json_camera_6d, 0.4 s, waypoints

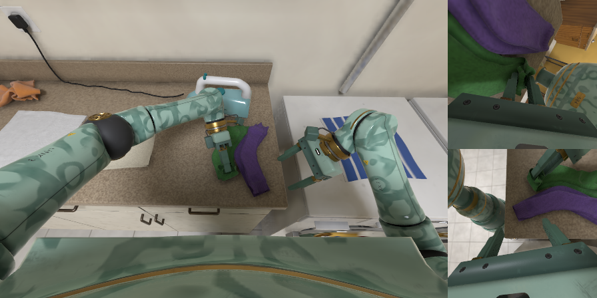R 181 65 505, -57 51 65, -16 -84 52, 80. L 8 59 584, 23 95 20, 21 15 -97, 21. Base. Head 0 58. Camera 1459, 0 -53 -85
{"right": {"position": [0.181, 0.065, 0.505], "rotation": [-0.805, -0.189, -0.563, -0.163, -0.841, 0.516], "gripper": 0.080}, "left": {"position": [0.008, 0.059, 0.584], "rotation": [0.949, -0.267, 0.169, 0.214, 0.149, -0.965], "gripper": 0.021}, "base": [0.000, 0.000, 0.000], "head": [-0.001, 1.013]}

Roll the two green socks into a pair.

{"right": {"position": [0.181, 0.065, 0.505], "rotation": [-0.805, -0.189, -0.563, -0.163, -0.841, 0.516], "gripper": 0.080}, "left": {"position": [0.000, 0.029, 0.583], "rotation": [0.949, -0.269, 0.166, 0.235, 0.250, -0.939], "gripper": 0.021}, "base": [0.000, 0.000, 0.000], "head": [-0.001, 1.013]}
